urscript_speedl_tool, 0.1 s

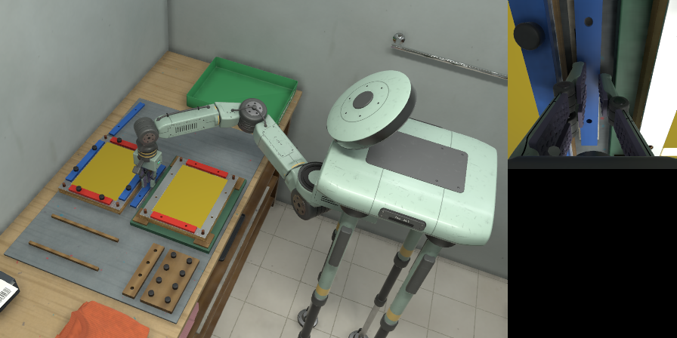R -240 1421 1260, -1 100 0, 93 1 -36, 13. Base. Camera 1457, 7 72 69, 100 -10 0

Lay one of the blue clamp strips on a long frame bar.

speedl(in_tool([0.061, -0.006, 0.000, 0.00, 0.00, 0.00]), a=5)
rq_move(227)
set_base([0.000, 0.000, 0.00])
